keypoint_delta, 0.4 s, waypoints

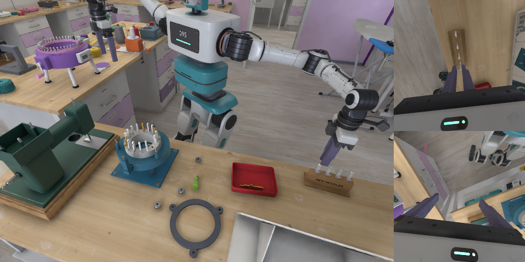R -447 382 1062, 0 100 0, 66 0 -75, 128. L 483 562 515, 0 100 0, -33 0 -94, 16. Base. Camera 685, 1 64 77, 100 -2 0

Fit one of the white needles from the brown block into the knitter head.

R500500500 L498526497500500501500500500 B500500500
